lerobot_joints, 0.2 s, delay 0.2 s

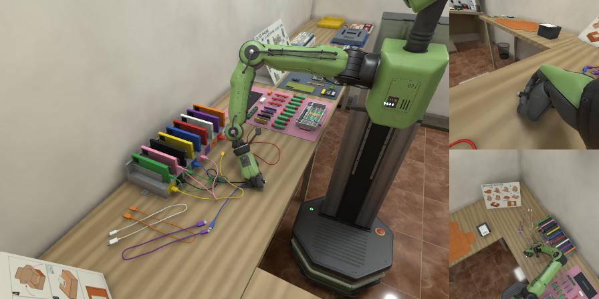R joints -54 102 97 30 95, 359 -364 -6, -20 38 -90, 89 46 0, 0, tips 20 36 105, 19 60 106, 6 44 68, -10 40 60. Torso joints 634. Base. Camera 1108 -134 789, -69 -35 -63, -44 90 -2
{"j1.pos": -53.8, "j2.pos": 101.9, "j3.pos": 96.7, "j4.pos": 29.7, "j5.pos": 94.8, "grip.pos": 0, "thumb_x.pos": 19.9, "thumb_y.pos": 36.5, "thumb_z.pos": 105.1, "index_x.pos": 18.6, "index_y.pos": 59.7, "index_z.pos": 105.8, "middle_x.pos": 6.5, "middle_y.pos": 43.9, "middle_z.pos": 67.6, "ring_x.pos": -10.0, "ring_y.pos": 40.3, "ring_z.pos": 59.7, "t1.pos": 633.6, "forward.pos": 0.0, "left.pos": 0.0, "turn_left.pos": 0.0}

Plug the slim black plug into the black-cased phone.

{"j1.pos": -54.0, "j2.pos": 101.8, "j3.pos": 96.1, "j4.pos": 31.4, "j5.pos": 95.2, "grip.pos": 0, "thumb_x.pos": 20.8, "thumb_y.pos": 54.9, "thumb_z.pos": 93.6, "index_x.pos": 22.2, "index_y.pos": 41.0, "index_z.pos": 94.5, "middle_x.pos": 6.5, "middle_y.pos": 43.9, "middle_z.pos": 64.1, "ring_x.pos": -10.0, "ring_y.pos": 41.5, "ring_z.pos": 57.1, "t1.pos": 634.0, "forward.pos": 0.0, "left.pos": 0.0, "turn_left.pos": 0.0}
